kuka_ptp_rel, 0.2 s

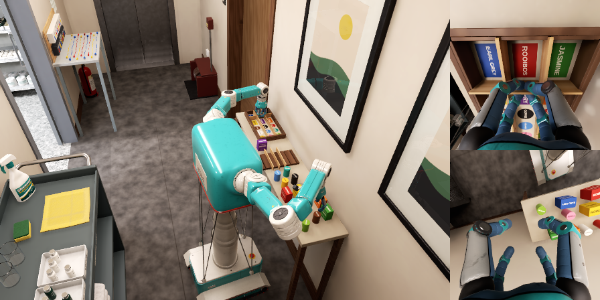R joints 82 116 -59 133 120 -95 15, 263 -411 1130, 0 -1 -100, 91 41 0, 59, tips 0 -36 123, 36 0 123, 0 36 123, -36 0 123. L joints 52 67 -47 48 -97 87 28, 496 604 895, -2 -4 -100, 78 62 -4, 2, tips 0 7 121, 8 0 122, 0 -8 122, -8 0 122. Torso joints 461. Base. Camera -431 -1201 2276, 26 72 -65, 94 -34 -1

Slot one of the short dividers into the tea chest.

R: PTP_REL {A1 0.01, A2 -0.11, A3 0.04, A4 -0.02, A5 -0.01, A6 -0.05, A7 0.10}
R: GRIP(59.9)
L: PTP_REL {A1 0.06, A2 -0.09, A3 -0.03, A4 -0.22, A5 -0.02, A6 -0.01, A7 -0.13}
L: GRIP(2.3)
L: SET_thumb({thumb_x 0.0, thumb_y 13.2, thumb_z 8.1})
L: SET_index({index_x 23.0, index_y 1.0, index_z 15.0})
L: SET_middle({middle_x -1.0, middle_y -23.1, middle_z 15.1})
L: SET_ring({ring_x -22.1, ring_y 1.0, ring_z 14.1})
